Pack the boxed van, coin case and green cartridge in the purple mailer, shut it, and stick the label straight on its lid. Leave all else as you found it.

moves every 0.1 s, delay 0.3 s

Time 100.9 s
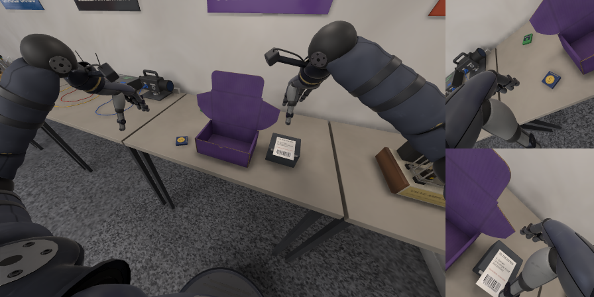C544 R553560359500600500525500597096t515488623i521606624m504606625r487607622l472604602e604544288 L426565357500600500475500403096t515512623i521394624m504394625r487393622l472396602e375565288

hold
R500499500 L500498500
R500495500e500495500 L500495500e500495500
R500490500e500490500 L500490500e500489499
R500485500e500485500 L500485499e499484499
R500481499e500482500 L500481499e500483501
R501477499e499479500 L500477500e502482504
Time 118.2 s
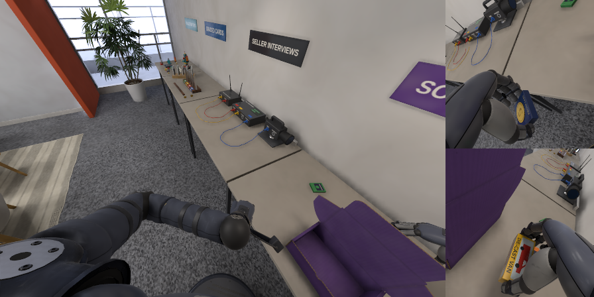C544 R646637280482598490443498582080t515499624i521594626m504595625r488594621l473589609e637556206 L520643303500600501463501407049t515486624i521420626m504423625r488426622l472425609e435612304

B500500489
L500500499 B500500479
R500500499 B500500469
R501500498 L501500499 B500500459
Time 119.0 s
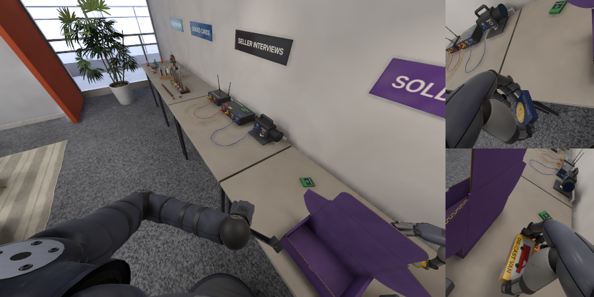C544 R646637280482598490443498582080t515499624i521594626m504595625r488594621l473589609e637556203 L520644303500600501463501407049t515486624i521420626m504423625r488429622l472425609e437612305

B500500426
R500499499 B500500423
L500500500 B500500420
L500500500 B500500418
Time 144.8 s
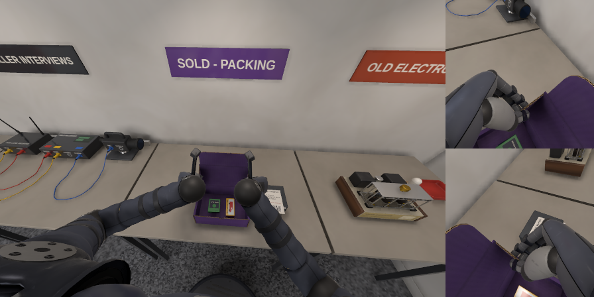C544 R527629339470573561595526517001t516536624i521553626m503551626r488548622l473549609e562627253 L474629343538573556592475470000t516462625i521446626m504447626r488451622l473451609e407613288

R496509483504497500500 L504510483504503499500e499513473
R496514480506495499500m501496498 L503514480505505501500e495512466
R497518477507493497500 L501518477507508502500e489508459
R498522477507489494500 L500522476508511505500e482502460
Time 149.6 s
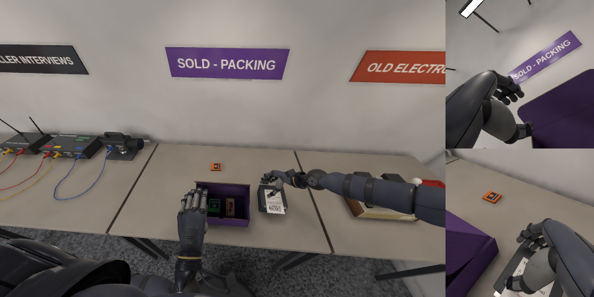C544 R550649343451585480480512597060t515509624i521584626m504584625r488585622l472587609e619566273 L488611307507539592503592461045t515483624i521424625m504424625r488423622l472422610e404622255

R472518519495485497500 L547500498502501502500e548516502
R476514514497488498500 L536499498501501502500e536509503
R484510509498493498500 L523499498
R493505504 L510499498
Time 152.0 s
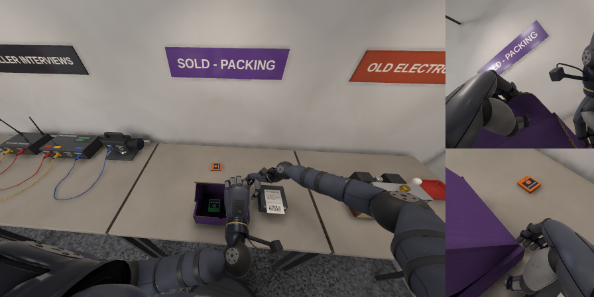C544 R531663345464584458454523586060t515509624i521584626m504584625r488585622l472587609e598581285 L516615324506557582496582443009t515468624i521444626m504444625r487443622l472436609e435633260

Lt500496500i500501499
Lt501492498i499506498m500501499r500502499l500501500
Lt502484494i499509496m500503498
L500501500504500500500t502478491i499512495m500506497r501503499
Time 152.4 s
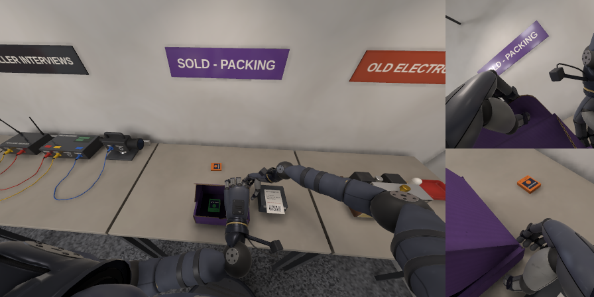C544 R531663345464584458454523586060t515509624i521584626m504584625r488585622l472587609e598581285 L516615324506557582496582443003t515466625i521447626m504449625r487445622l472435609e435633260

L500503499509500499500m500505497l501501500
L500504498514500499500t502479492i499512496m501506497
L500505497517500499500l500501500
L500506496518500499500
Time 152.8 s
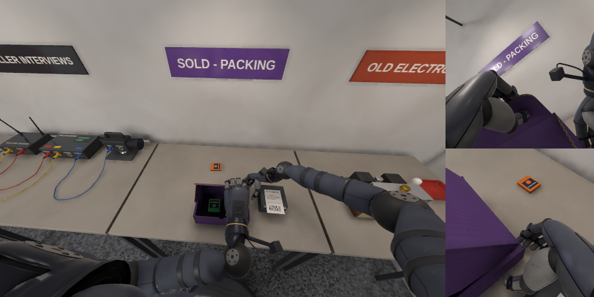C544 R531663345464584458454523586060t515509624i521584626m504584625r488585622l472587609e598581285 L516616323506553585496585447000t515463624i521450625m504450625r488447621l472437609e434632260

L500507495519500499500
L499508494519500498500
L499509494520500498500
Ri500498500 L500509495520500499500
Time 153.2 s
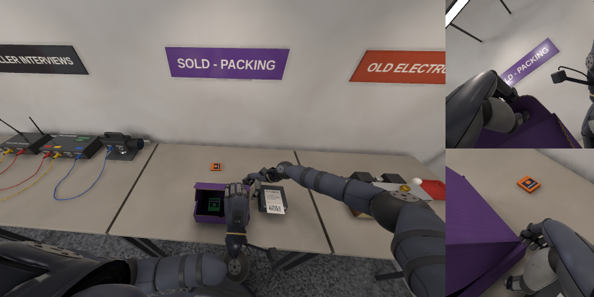C544 R531663345464584459454523586061t515509624i521585625m504584625r488585622l472587609e598581285 L516618322506530595498595470000t515464624i521450626m505451625r488448621l472437609e431632262

L500510496519500499500
L500510496519500499500
L500510496518500499500t503477491m500504498r500501500l500501500
L500513496514500499500
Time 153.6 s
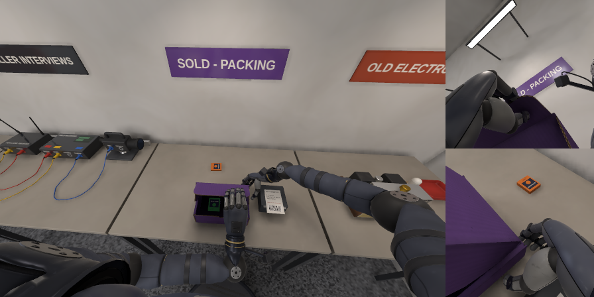C544 R531663345464584459454523586060t515509624i521585625m504584625r488585622l472587609e598581285 L516621320507504600500600496000t515464624i521450626m505451625r488448621l472437609e432631266

L500516496508500499500
L500518497500500500500
Ri501498500 L500520499493500501500
L500519502490500501500t503481492m500507497r500502499l500501500
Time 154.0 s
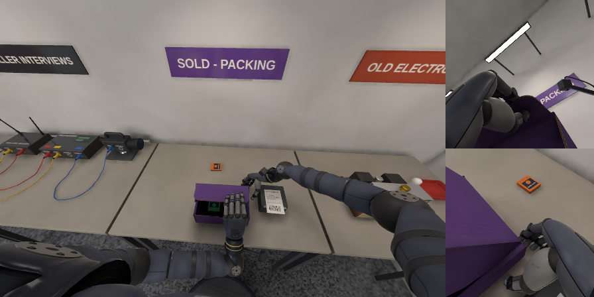C544 R531663345464584459454523586060t515509624i521585625m504584625r488585622l472587609e598581285 L516625318507484598501599516000t515463624i521450626m505450625r488448621l472438609e437631268

L500516505491500501500
L500511505
Ri501496500
Ri501494500
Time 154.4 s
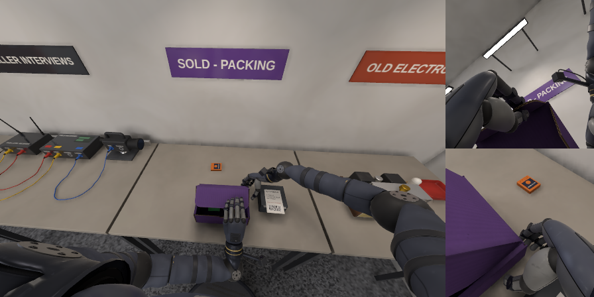C544 R531663345464584459454523586061t515509624i521586625m504584625r488585622l472587609e598581286 L516632317507492599501600508000t515462624i521449626m504449625r488448621l472439609e437632266

hold
Ri501493500 Lt500500499i500499500m500495500r500494501l500494500
Ri501492500 Lt499513501i500499500r501495500l499491501
L500503505497499500500t497519502i500501500r501492502l500491501
Ri501492500 Lt497521502m500490503r501491503l500491500
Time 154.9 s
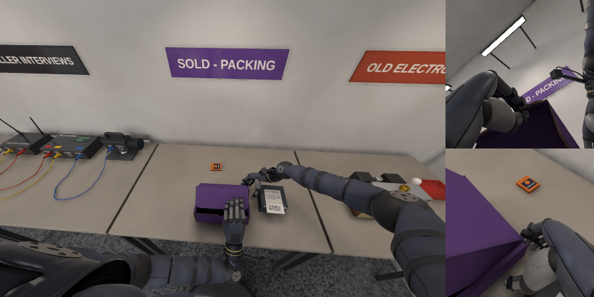C544 R531663345464584459454522586062t515509624i521587625m504584625r488585622l472587609e598581286 L516633317508493599501600507000t515463624i521448626m504448625r488447621l472438609e437632265

Ri501492500 Lt497522501m501490504r500491503l501491500
Ri500493500 Lt497519499m501490503r500490502l501491499
Lt497516499m500490503r500490502l501491499
Lt498512498m499490502r500490502l502491498
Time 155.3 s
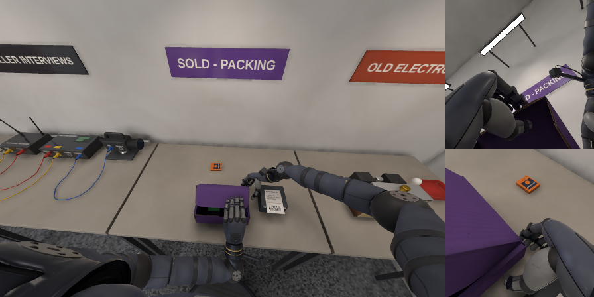C544 R531663345464584459454523586060t515509624i521585625m504584625r488585622l472587609e598581286 L516633318507495600501600505026t512482626i521444627m504439627r489438623l472427610e437632265

Lt499507499m499490502r499490501l501491498
L500502502499500501500m500490501r499490501l500492498
Lm500489501r499490500l498492498
Lm500489501r500490500l498492497
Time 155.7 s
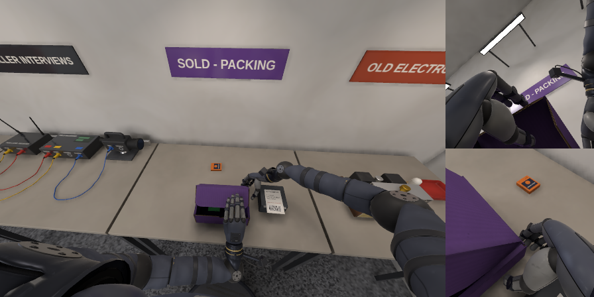C544 R531663345464584459454523586060t515509624i521584625m504584625r488585622l472587609e598581286 L516633318507495600501600505054t509503624i521444627m504424631r489423626l474414608e437632265

Lm500489500r500490499l498492497
Lm500489500r499490499l498492497
L500502501495499501500m500490499r499490499l498492496
Ri501493500 L500504500490499501500m500491499r499490498l499493496
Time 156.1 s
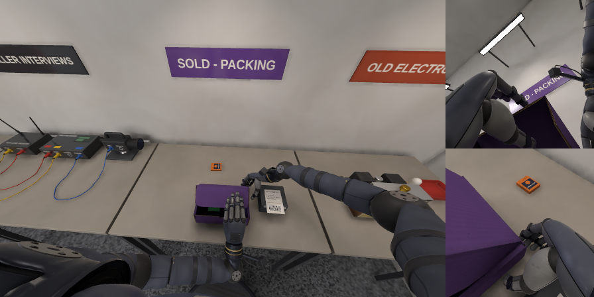C544 R531663345464584459454523586060t515509624i521584625m504584625r488585622l472587609e598581285 L516633318507495600501600505061t509504624i521444627m504412632r488412626l472405605e437632265

L500506499485500501500m500492498r500490498l499495497
L499507498482500502500m500492498r500490497l500498499
L499508498481500502500m500493498r499490497l500499500
L499509499481500502500m500493498r499491497l500499500
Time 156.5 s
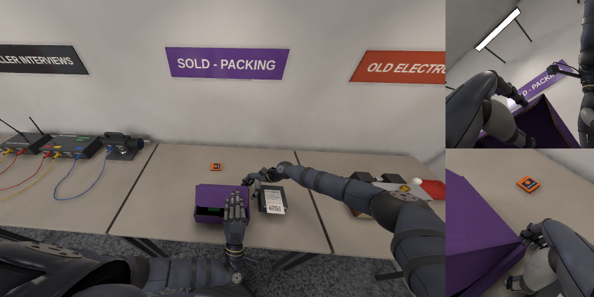C544 R531663345464584459454523586060t515509624i521584625m504584625r488585622l472587609e598581285 L516635317507507600500600493068t509504624i521444627m504398631r487397624l470394600e435632262

L500508501481500502500m500493498r499492496l499498499
L500508502480500502500m500493497r500494497l499497498
Ri500494500 L500509503480499502500m500494497r500494497l499497498e496500493
L500510503480499502500m500494497
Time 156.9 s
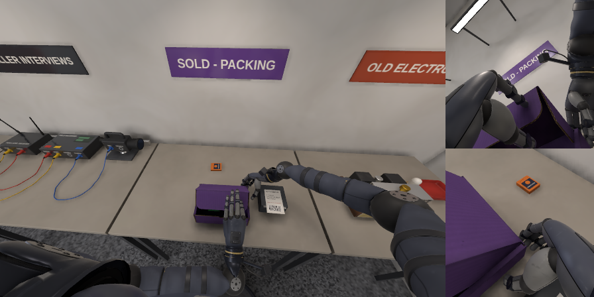C544 R531663345464584459454523586060t515509624i521584625m504584625r488585622l472587609e598581286 L516638316507532594498595468073t509504624i521445627m504389628r486385620l470392600e432632257

L500512502480500502500m500494497l500499499
L499514500480500501500l500499499
L499515498481500501500
Ri500494500 L500515497481500501500l500501501
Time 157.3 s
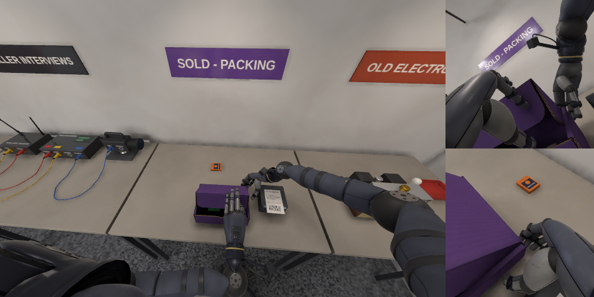C544 R531663345464584459454523586060t515509624i521584625m504584625r488585622l472587609e598581286 L516642316505554584496584446074t509504624i521449626m504382625r486380617l469389598e431632255

L500515498481500502500
L500516498481500502500r499500500
Ri500495500 L499514496482500501500r500501500l501503502e503501498
L499509493482500501500l501503502
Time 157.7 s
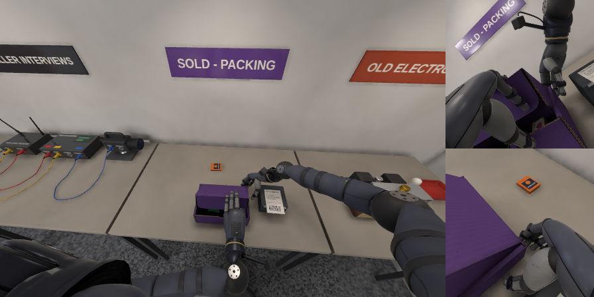C544 R531663345464584459454523586060t515509624i521583626m504584625r488585622l472587609e598581286 L515650315504578563495563423074t509504624i521451625m504379623r486379617l469388597e432633250

Ri500496500 L499503493482500501500l501503502
Ri500497500 L499501493481500501500m499505503l501503502
L500502494481500501500m499507504r500502501l500499500
L500504494481500501500m498508504l499498499
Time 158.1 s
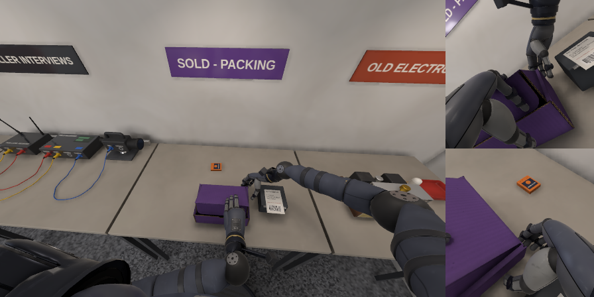C544 R531663345464584459454523586059t515509624i521582626m504584625r488585622l472587609e598581285 L515654311502591541494541409076t509504624i521452625m504375622r486379616l470391599e435633248

Ri500498500 L499506496481500501500m499510504l499496498
L499507497482500501500m499509503r500499500e512501506
Ri501500500 L500508499486500501500m500508502
Ri500502500 L500508499490500501500m501506502
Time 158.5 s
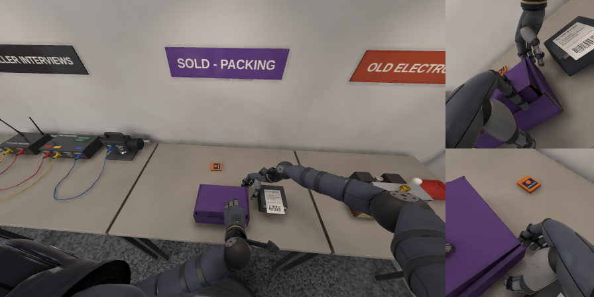C544 R530663345464584458454523586059t515509624i521581626m504584625r488585622l472587609e598581285 L515655308502598519493519402076t509504624i521449626m503377624r486380617l469390599e438634248

Ri500503500 Lm502504501l499498498
Ri500503500 Lm503502501
Lm504503502
hold
